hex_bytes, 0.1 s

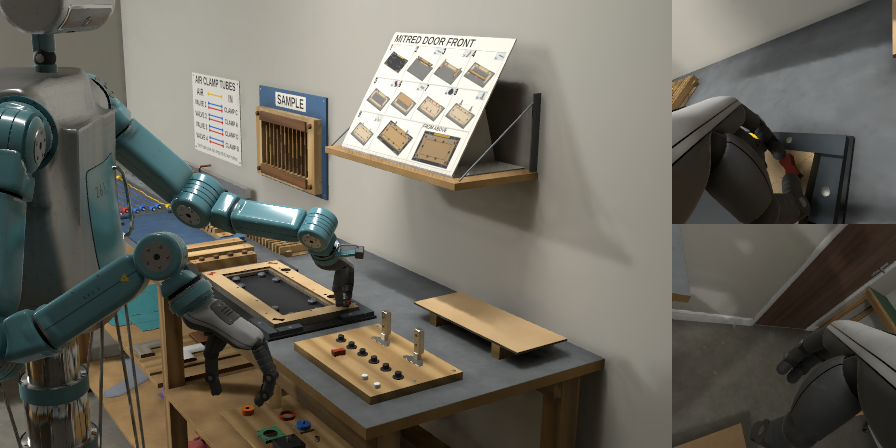R -140 540 1129, 0 100 0, 95 0 -31, 55, tips 15 12 124, 21 82 125, 4 82 126. L 19 648 1776, 8 99 -6, -25 -3 -97, 10, tips 18 -29 107, 18 -63 109, 7 -44 63. Base. Camera 656, 0 25 97, 100 0 0

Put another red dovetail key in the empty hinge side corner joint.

8008008008008008006C18008008008008008008008008007FF80180B800800800FFF800800800800800800800800800800800800
